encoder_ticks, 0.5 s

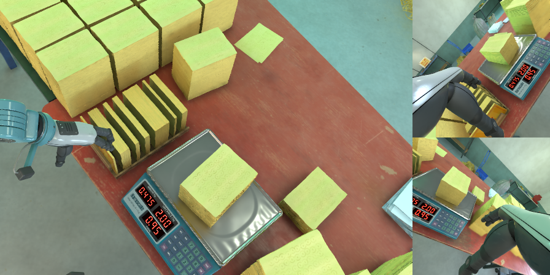R joints 116 5 -88 111 -107 97 -75, 406 54 292, 0 0 -100, 100 0 0, 96, tips 15 -12 123, 21 106 124, 4 106 125. L joints 6 65 36 134 72 -99 28, 375 402 276, 0 0 -100, -100 0 0, 96, tips 15 12 123, 21 -106 124, 4 -106 125. Torso joints 299. Base. Camera 392 10 1075, 29 36 -89, 90 -42 12
3372,2099,1043,3313,832,3147,1200,96,15,-12,123,21,106,124,4,106,125,2116,2791,2455,3575,2872,918,2363,96,15,12,123,21,-106,124,4,-106,125,299,0,0,2048

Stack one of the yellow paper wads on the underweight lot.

3370,2097,1041,3305,830,3144,1195,96,15,-12,123,21,106,124,4,106,125,2116,2792,2449,3568,2870,923,2360,96,15,12,123,21,-106,124,4,-106,125,299,29,7,2084
